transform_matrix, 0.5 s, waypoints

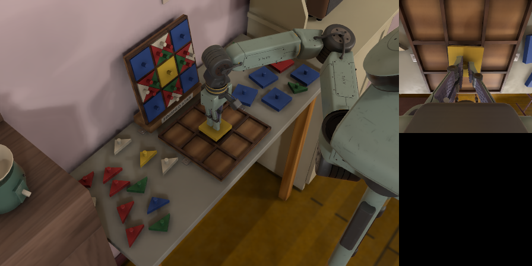R 619 7 66, 0 0 -100, -1 -100 0, 10. Base. Camera 56 736 1133, 41 -48 -77, -77 -64 -1
matrix: 1.000 -0.014 0.002 0.619 -0.014 -1.000 0.001 0.007 0.002 -0.001 -1.000 0.066; gripper: 0.010
base: 0.000 0.000 0.000

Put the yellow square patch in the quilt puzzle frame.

matrix: 1.000 0.005 0.004 0.619 0.005 -1.000 0.002 0.007 0.004 -0.002 -1.000 0.057; gripper: 0.000
